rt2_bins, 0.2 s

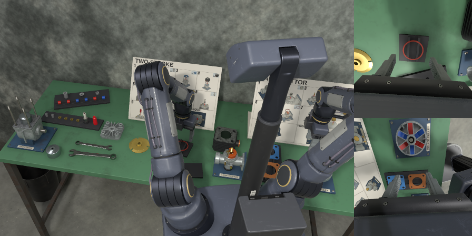R 282 -352 201, 0 0 -100, -97 26 0, 56. L 468 120 82, 0 0 -100, -49 -87 0, 75. Base. Camera -546 266 1137, 73 -9 -68, -10 -99 2

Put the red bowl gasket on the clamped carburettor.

0 128 129 128 128 128 128 124 128 128 128 128 128 128 80 128 128 128
